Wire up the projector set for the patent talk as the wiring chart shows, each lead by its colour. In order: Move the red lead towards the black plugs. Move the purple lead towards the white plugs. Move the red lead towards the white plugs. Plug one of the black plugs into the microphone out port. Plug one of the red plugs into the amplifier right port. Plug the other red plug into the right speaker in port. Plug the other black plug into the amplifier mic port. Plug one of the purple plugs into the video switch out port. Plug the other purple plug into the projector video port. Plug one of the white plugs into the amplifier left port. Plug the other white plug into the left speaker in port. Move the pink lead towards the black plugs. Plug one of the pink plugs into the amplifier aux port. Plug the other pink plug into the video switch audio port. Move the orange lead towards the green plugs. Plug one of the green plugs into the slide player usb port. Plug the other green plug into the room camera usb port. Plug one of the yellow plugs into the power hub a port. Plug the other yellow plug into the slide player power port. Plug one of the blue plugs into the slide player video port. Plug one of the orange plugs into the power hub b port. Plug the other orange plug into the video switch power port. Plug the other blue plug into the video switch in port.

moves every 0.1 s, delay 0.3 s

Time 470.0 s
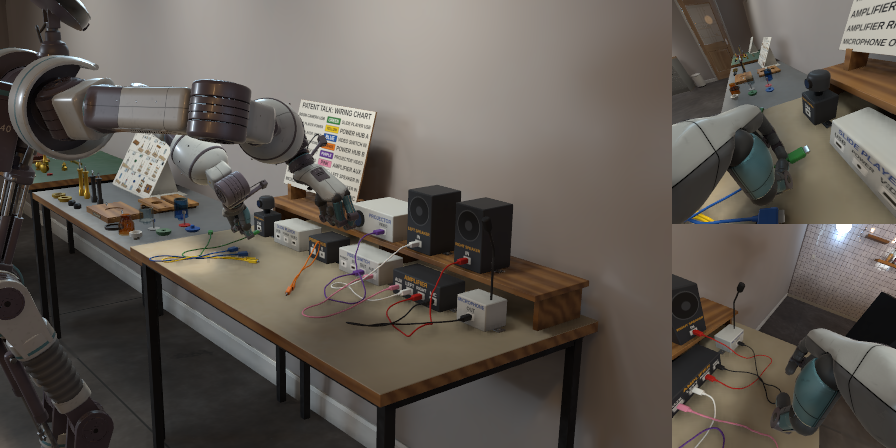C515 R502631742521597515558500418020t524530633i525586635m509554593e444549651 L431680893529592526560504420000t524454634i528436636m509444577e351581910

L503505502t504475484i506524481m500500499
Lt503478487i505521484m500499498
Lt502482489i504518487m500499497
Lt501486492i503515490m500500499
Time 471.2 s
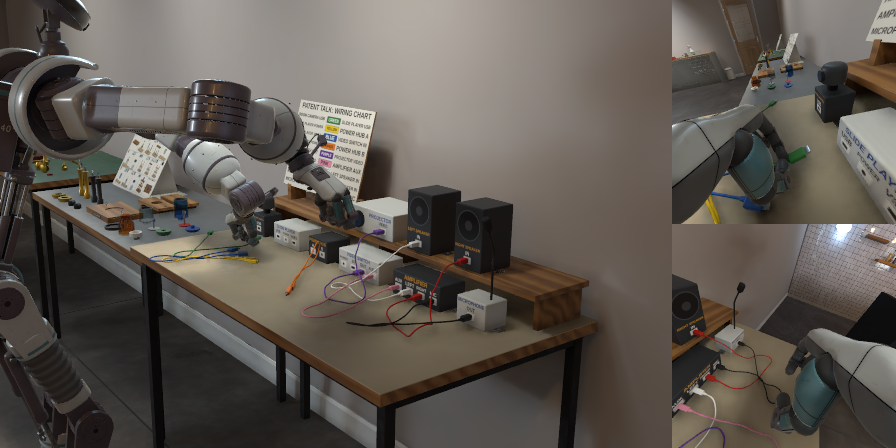C515 R502631742521597515558500418020t524530633i525586635m509554593e443549651 L432684893524592530569506428000t524454634i528436637m509444577e354585906

L512498512494506515500
L515498513494507517500
L518497514495506514500
L518499514496504510500
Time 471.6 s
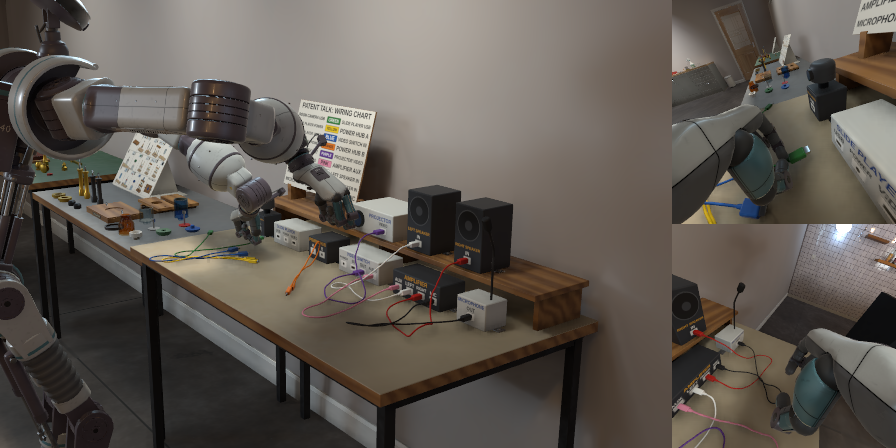C515 R502630742521597515558500418020t524530633i525586635m509554593e444549651 L435684896511597523564511424000t524454634i528436637m509444577e358583905

L516500512498502505500t502483490i503517488m500500501
L514500510t502484491i503516489
L510500507t503481489i504518487
L506500505t502485491i503515489
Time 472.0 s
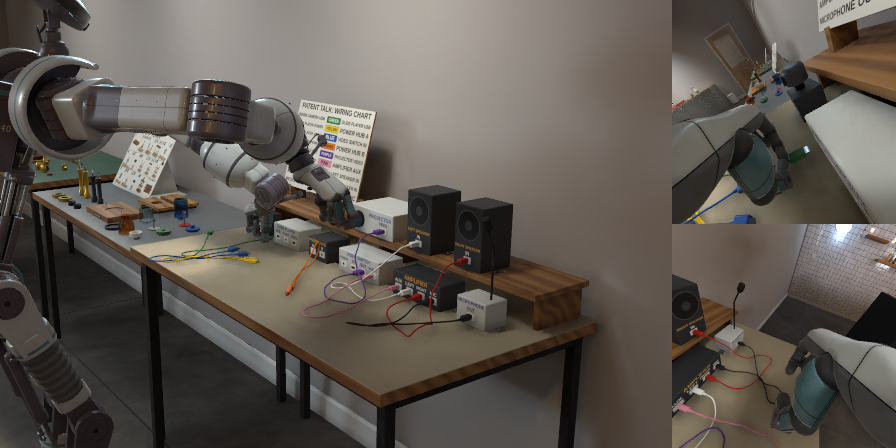C515 R502631742521597515558500418020t524530633i525586635m509554593e444549651 L442683901497598517557516419000t524454634i528436637m509444577e364582900

L503500502t502485492i503515490
Lt503483490i504517488
Lt503480488i504519486
Lt504478486i505522483
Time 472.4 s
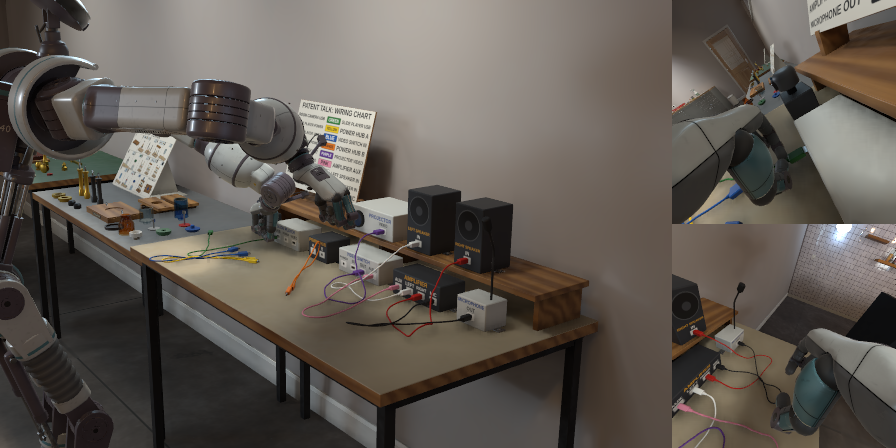C515 R502630742521597515558500418020t524530633i525586635m509554593e443549651 L444683903497598517557516419000t524454634i528436636m509444578e365582899

Lt505475484i506524481
L502500502501501501500t505472481i506527478
L503500502503501502500i507527478
L503500501504500502500
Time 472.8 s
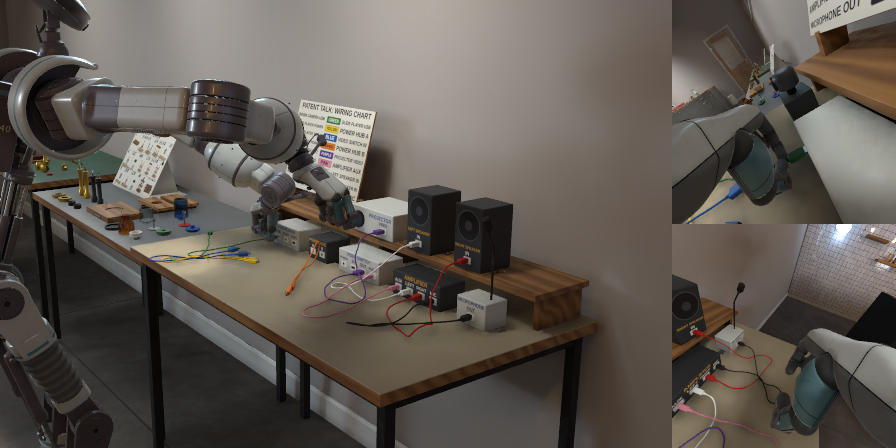C515 R502630742521597515558500418020t524530633i525586635m509554593e443549651 L444683903497598517557516419000t524454634i528436636m509444578e365582899

L503500500504500502500
L503500502502500501500
L503500502499500499500
L502500503496500497500
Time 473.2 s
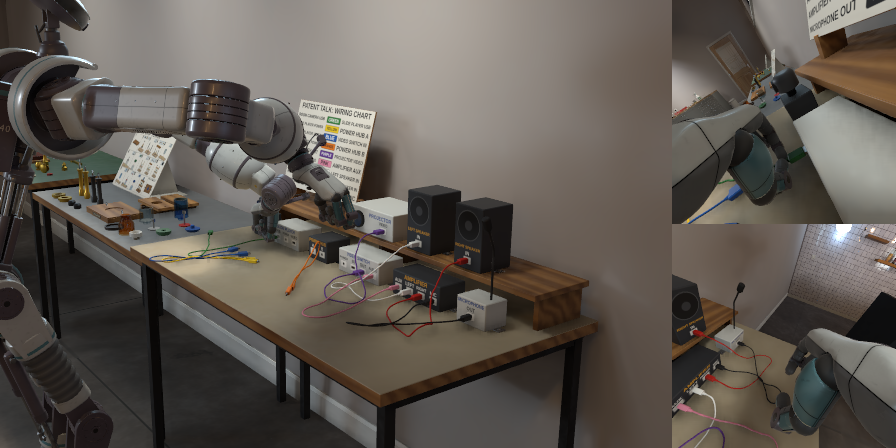C515 R502630742521597515558500418020t524530633i525586635m509554593e443549651 L444683903495598521556521420000t523453634i528436637m509444578e367582897

L502500503495500496500
L502500503495500496500
L503500502495499496500
hold
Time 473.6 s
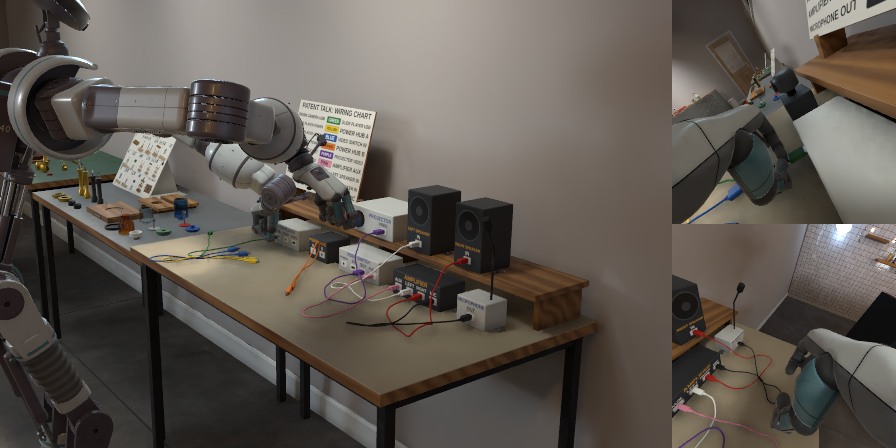C515 R502630742521597515558500418020t524530633i525586635m509554593e443549651 L444683904497598518556516419000t523453634i528436637m509444578e365582899

L504500502500500500500
L504500502502500502500
L504499502503500503500
L503500502503500502500
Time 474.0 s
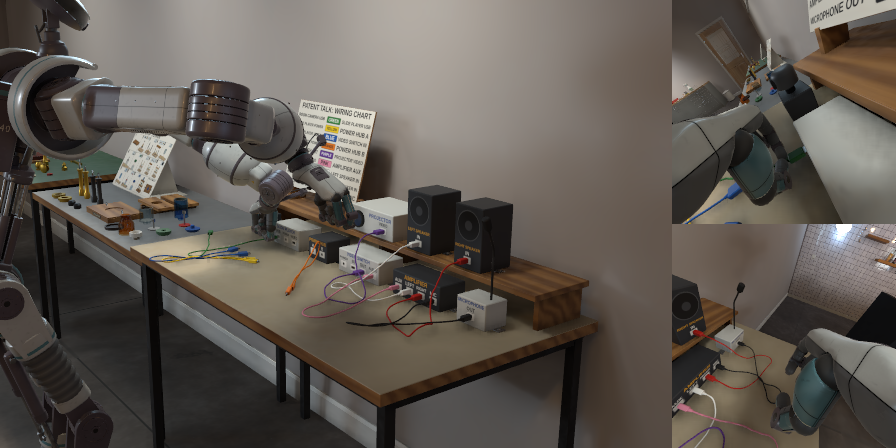C515 R502630742521597515558500418020t524530633i525586635m509554593e443549651 L444684904500599514557512418000t523453634i528436637m509444578e363582900

L503500502
hold
hold
L504500502501500501500
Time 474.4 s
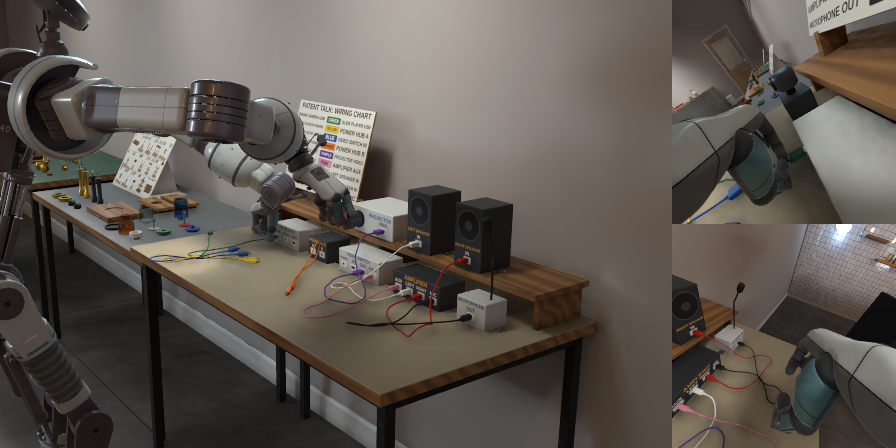C515 R502630742521597515558500418020t524530633i525586635m509554593e443549651 L444684904497598518556516419000t523453634i528436637m509444578e365582899

L505500503504500503500
L507500503505500503500
L507500503
L507499505499500499500
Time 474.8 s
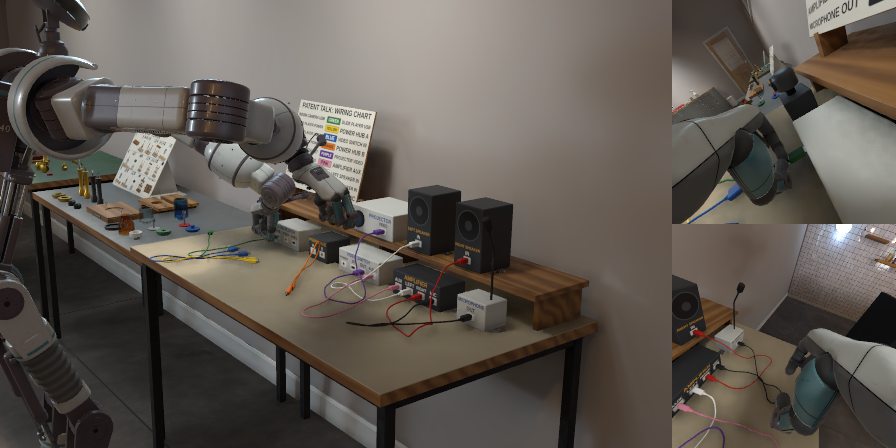C515 R502630742521597515558500418020t524530633i525586635m509554593e443549651 L444683904496598520556518419000t523453634i528436637m509444578e367582897

L508499506495500497500
L508500507493500495500
L508500506493499495500
L508500505
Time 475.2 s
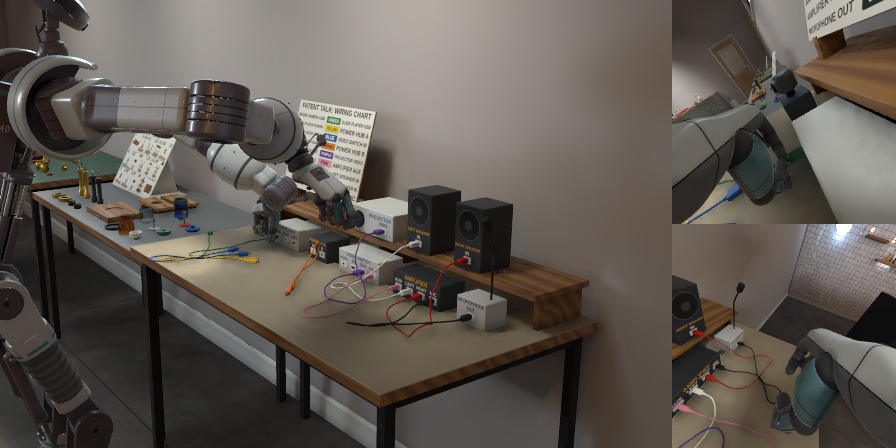C515 R502630742521597515558500418020t524530633i525586635m509554593e443549651 L445683904496598520556518419000t523453634i528436637m509444578e367582897

L510501506500500499500
L511501506503500501500
L512501506504500503500
L512501507504500503500
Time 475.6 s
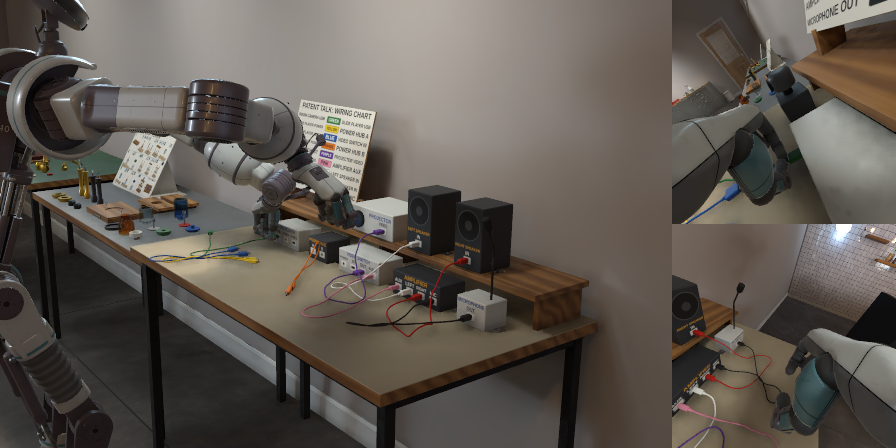C515 R501630742521597515558500418020t524530633i525586635m509554593e443549651 L446683905500599514557512419000t523453634i528435637m509444578e365582899

L512501507501500501500
L502503502499500499500
hold
hold
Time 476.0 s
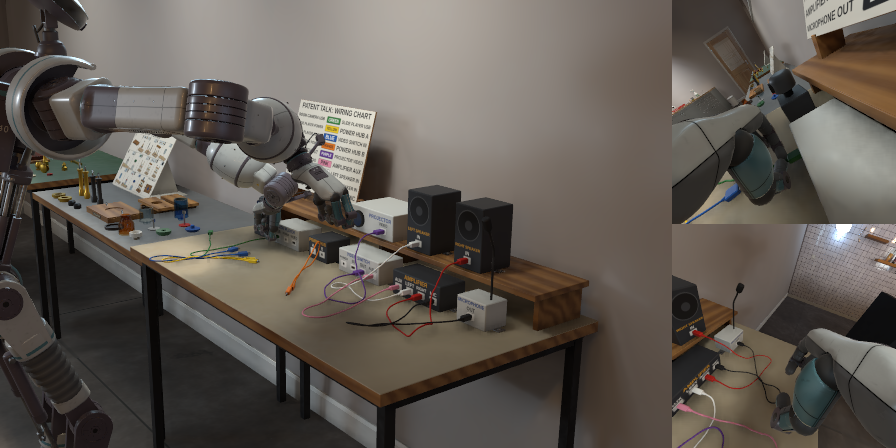C515 R501630742521597515558500418020t524530633i525586635m509554593e443549651 L446683905497598518557517419000t522453634i528435637m509444578e367583897

hold
hold
L504502502
L503502501
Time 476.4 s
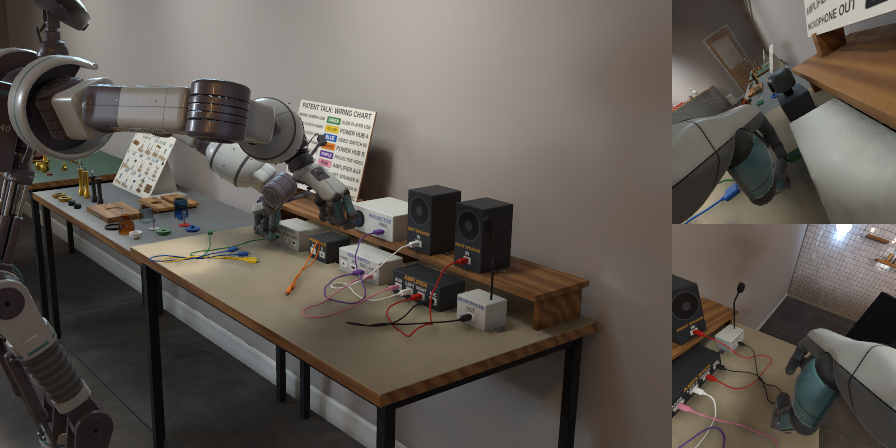C515 R502631742521597515558500418020t524530633i525586635m509554593e444549652 L446684905498598517557515419000t522453634i528435637m509444578e366582898

L501502500
L500502499
hold
hold
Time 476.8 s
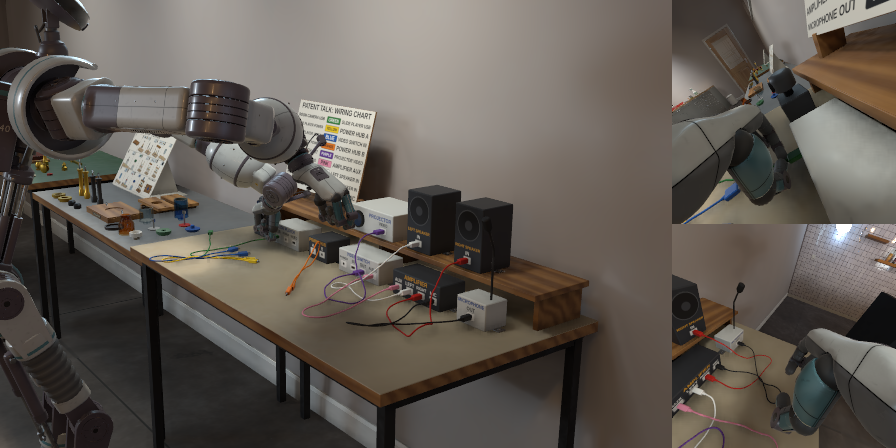C515 R502630742521597515558500418020t524530633i525586635m509554593e444549651 L446684905498598517557515419000t522453634i528435637m509444578e366582898

hold
L500500500500500500500
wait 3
L500500500500500500500
hold
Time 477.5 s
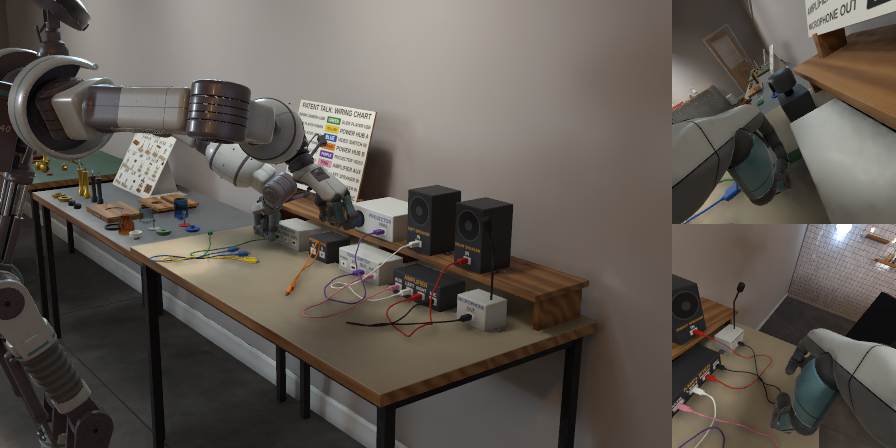C515 R502631742521597515558500418020t524530633i525586635m509554593e443549651 L446683905498598518557515419000t523453634i528436637m509444578e366582898

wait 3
L500501500499500501500t504482488i504517486m500501504
L499502499t502498496i500498495m500501507
Lt501510500i498486498m500502511
Lt501512501i498484499m499499509
Lt500512502i498485502m499500507
Lt500505500i499495501m500500504
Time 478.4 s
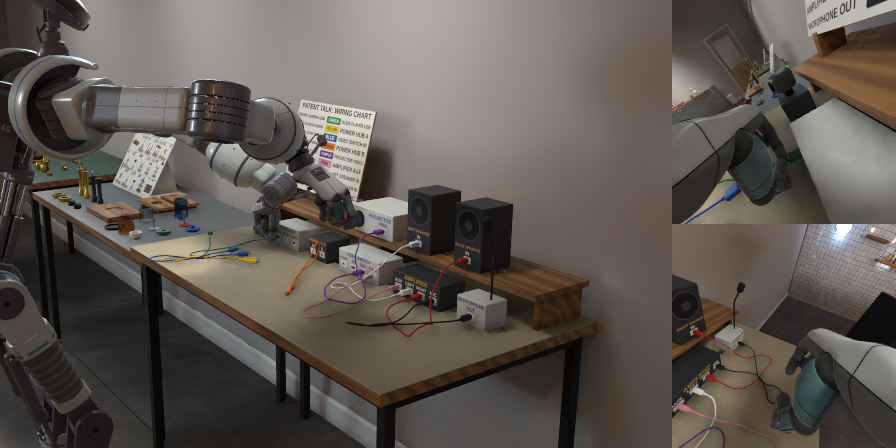C515 R502631742521597515558500418020t524530633i525586635m509554593e443549651 L445684904498599517557515419000t524453632i528434634m509445583e366582898

Lt500501499
Lm500500501
Lt500499500i500501500
hold
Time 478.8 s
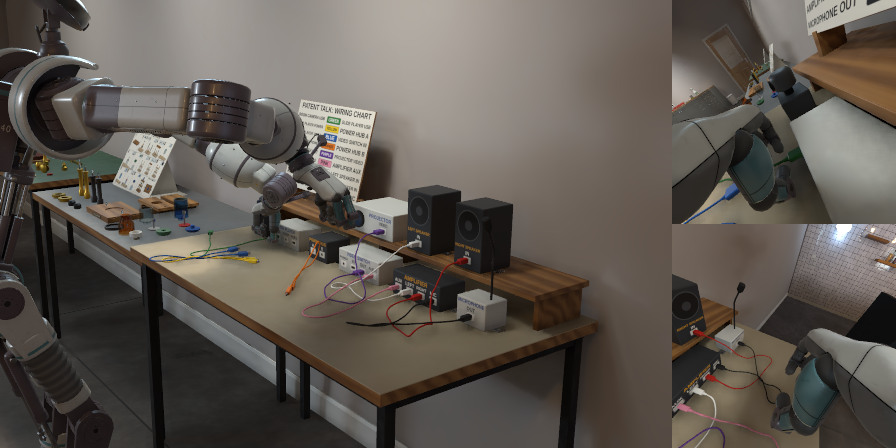C515 R502631742521597515558500418020t524530633i525586635m509554593e443549651 L445684904498599517557515419011t524464633i526419635m509446593e366582898

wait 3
L500499500
L498495499
L495488496
L488478491
L480471488
L469468488500495499500e485468519
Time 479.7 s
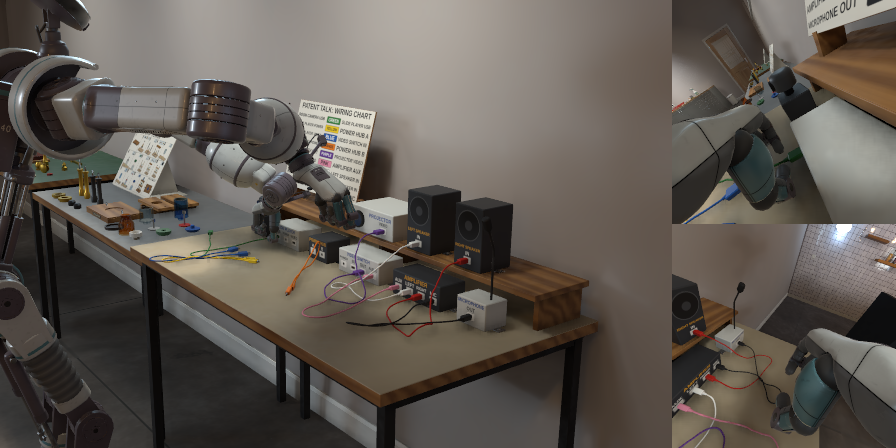C515 R502631742521597515558500418020t524530633i525586635m509554593e443549651 L445683904498599517557515419011t524464633i526420635m508446593e365581899

L462470491499489499500e486461518
L460476503499482498500e483466517
L462485515499477497500e481474516
L465492523500473496500e480482515
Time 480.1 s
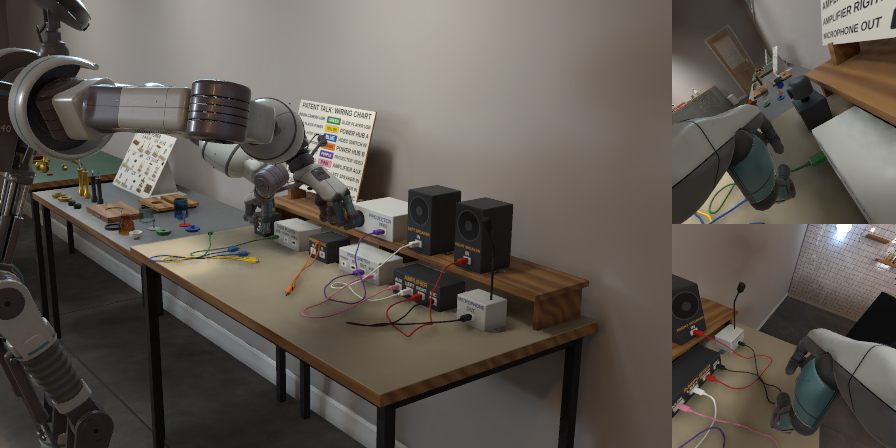C515 R502631742521597515558500418020t524530633i525586635m509554593e443549651 L436672899499598517560515421011t524464633i526420635m508446593e359570906

L467496526501472496500e477492515
L468500527501471496500e474502516
L468503527502472496500
L468509526502473496500
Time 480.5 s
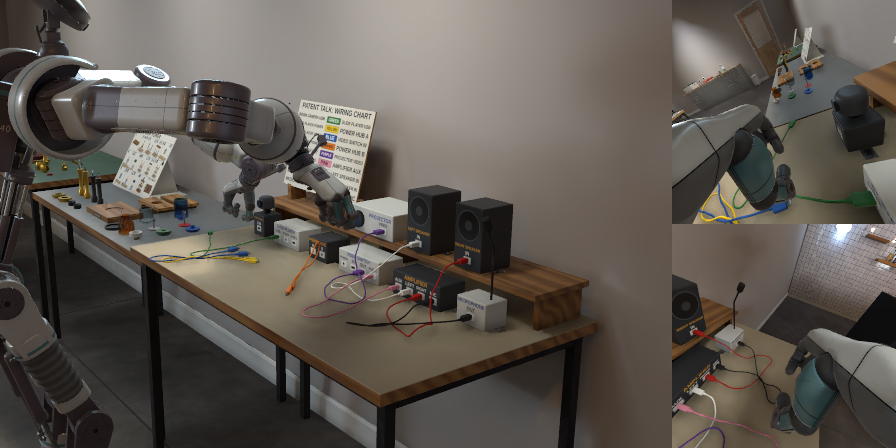C515 R502631742521597515558500418020t524530633i525586635m509554593e443549651 L421666905499599517582510444011t524463633i526420635m508446593e351562913

L469511525503473496500
L469516525503474497500
L472519524504476497500
L477523522503481498500
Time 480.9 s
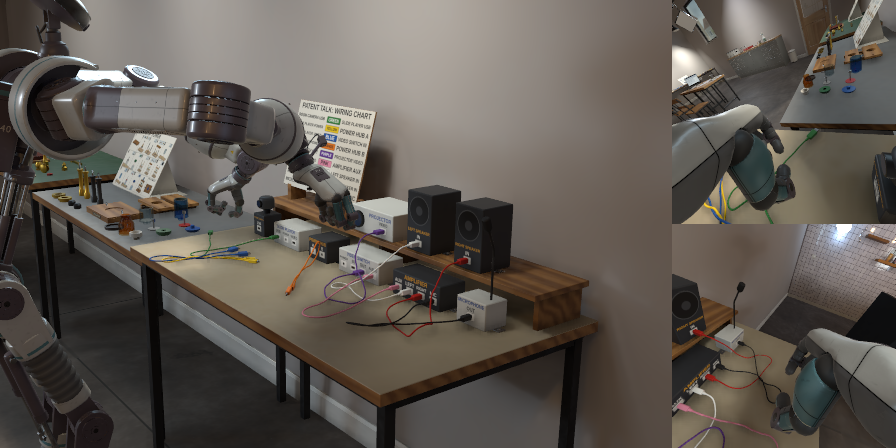C515 R502631742521597515558500418020t524530633i525586635m509554593e443549651 L408668916499598519598505479011t524463633i526420635m508446593e339565919

L484525517502486499500
L491522511501493499500
L497515505
L499507502500500500500
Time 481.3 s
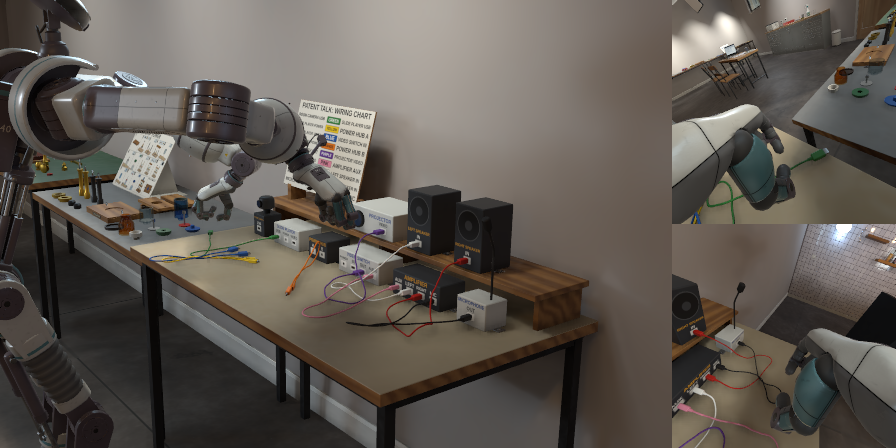C515 R502631742521597515558500418020t524530633i525586635m509554593e443549651 L398676925496597523600501509011t524463633i526420635m508446593e332572921

L500503500
hold
hold
hold
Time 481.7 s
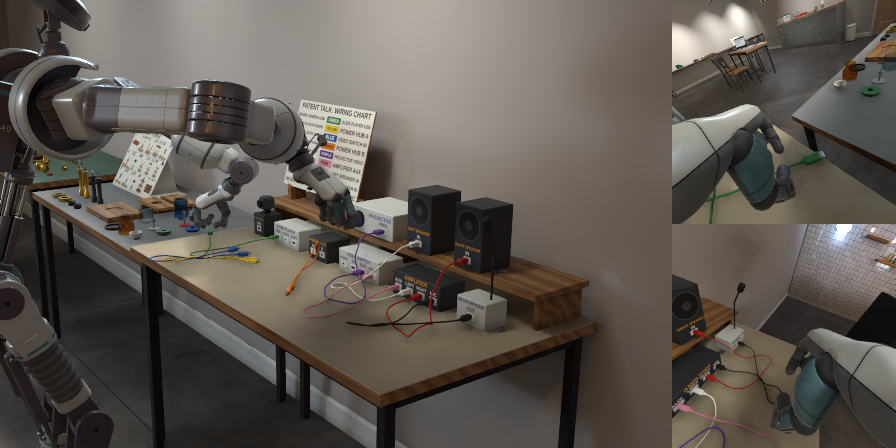C515 R502631742521597515558500418020t524530633i525586635m509554593e443549651 L396681927496597523599501514011t524463633i526420635m508446593e332574921

L499501502500499500500
L499503506501498499500
L498507511501496499500
L498510515501496499500
L498515514500496500500
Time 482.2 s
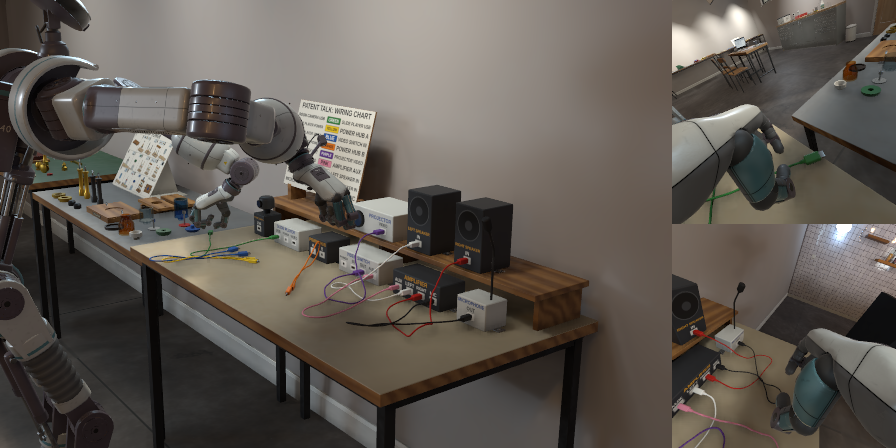C515 R502631742521597515558500418020t524530633i525586635m509554593e443549651 L396682928496597523599501515011t524463633i526420635m508446593e332574921

L498517510
L499516505500499500500
L500510502
hold
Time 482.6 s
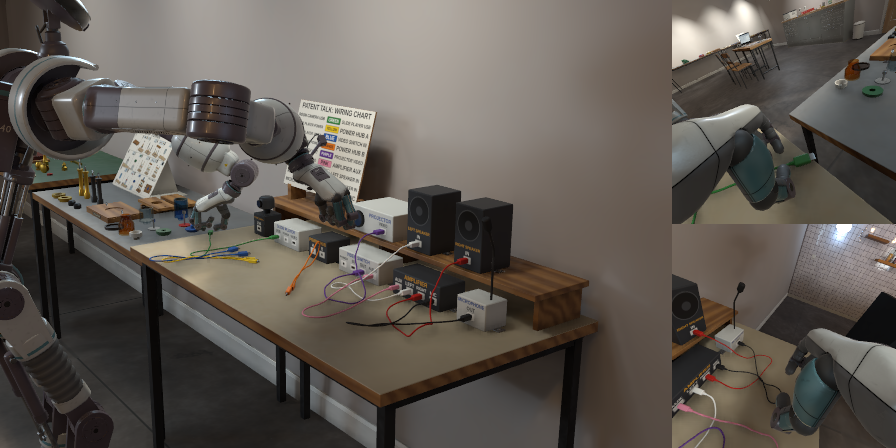C515 R502631742521597515558500418020t524530633i525586635m509554593e443549651 L395686933495597523598500520011t524463633i526420635m508446593e333578920

hold
L499502500
Lt500501500
hold
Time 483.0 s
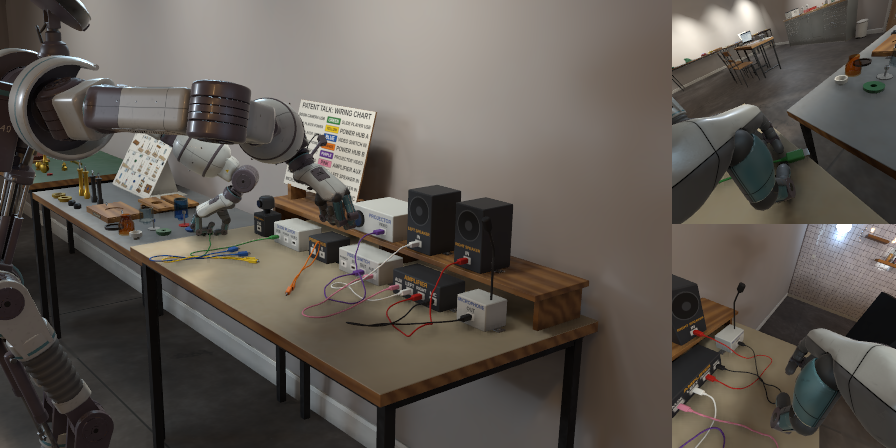C515 R502631742521597515558500418020t524530633i525586635m509554593e443549651 L395690934495597523598500520010t524463633i526420635m508446593e333579920

L499501500t500501501
L500499500
hold
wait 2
Lt500497500i501503500
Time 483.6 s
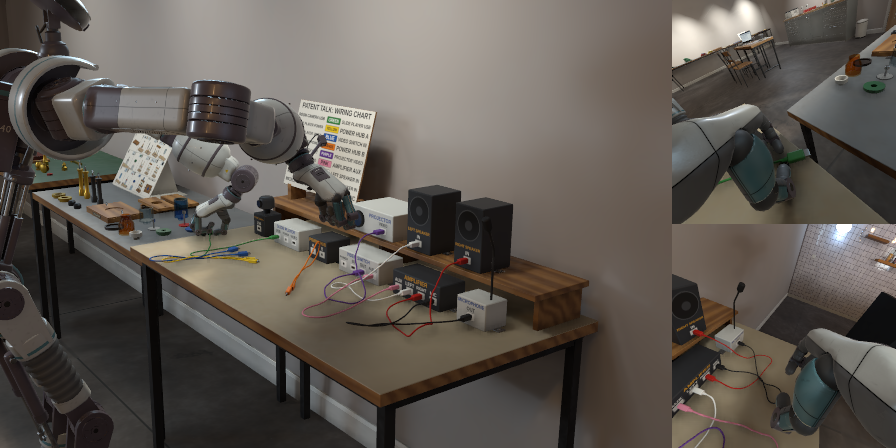C515 R502631742521597515558500418020t524530633i525586635m509554593e443549651 L395689934495597523598500520011t524464633i526420635m508446593e333579920

Lt500495500i501505500
hold
Li500505500
Lt500498500i500505500
Lt500498500i500505500
Lt500497500i501505500
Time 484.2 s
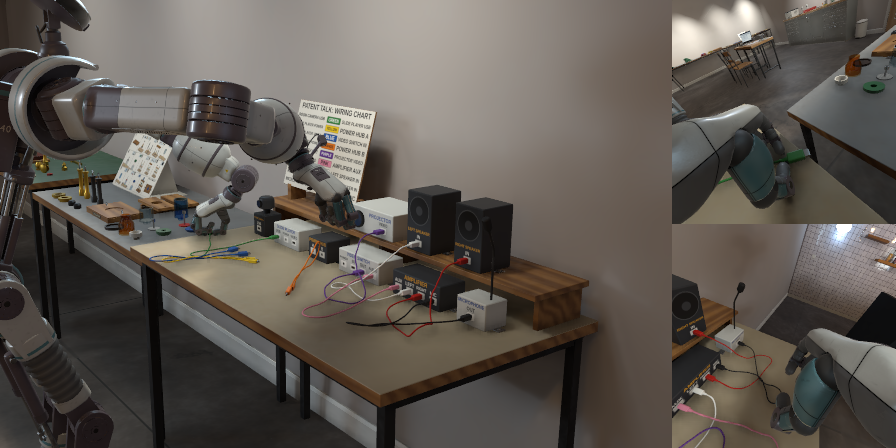C515 R502631742521597515558500418020t524530633i525586635m509554593e443549651 L395689934495597523598500520004t524459633i527424635m508446593e333579920

Lt500496500i501505500
Lt500496500i501505500
Lt500496498i500504498
Lt502484492i503515491m500500497
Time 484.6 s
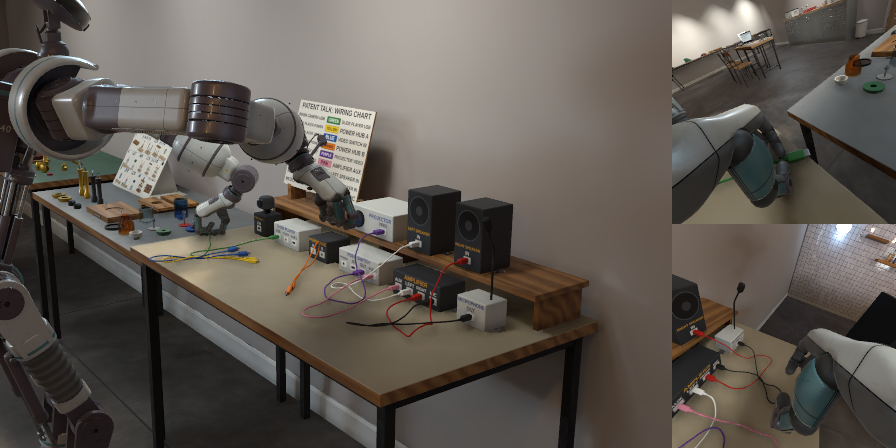C515 R502631742521597515558500418020t524530633i525586635m509554593e443549651 L395689934495597524598500520000t524457634i527430636m508446593e333579920

Lt504475485i505522484m500501496
Li505521486
Lt503479488i504520487m500500496
Lt503482490i504517489m500500496
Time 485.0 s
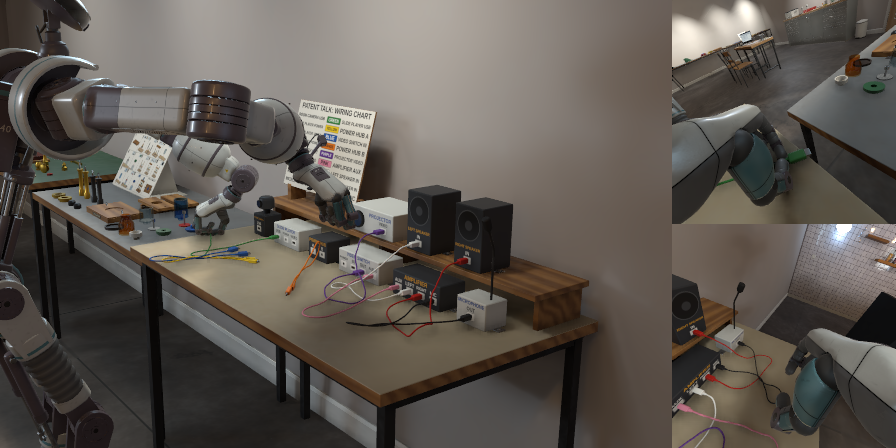C515 R502631742521597515558500418020t524530633i525586635m509554593e443549651 L395689934495597523598500520000t524453633i528434635m508445591e333579920

Lt502486492i503514492m500500496
Lt502487493i503513493m500500496
Lm500500496
hold
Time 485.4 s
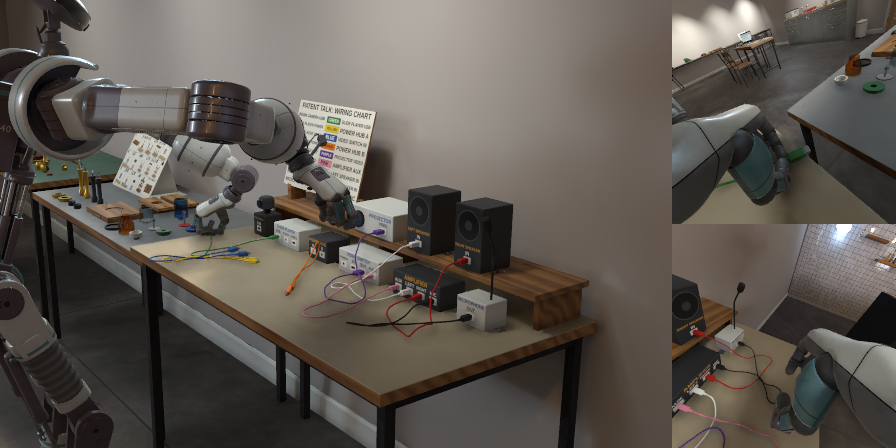C515 R502631742521597515558500418020t524530633i525586635m509554593e443549651 L395689934495597524598500520000t524453633i528434635m509446586e333579920

Li503513492m500500496
hold
L500501501
L500498500m500498499
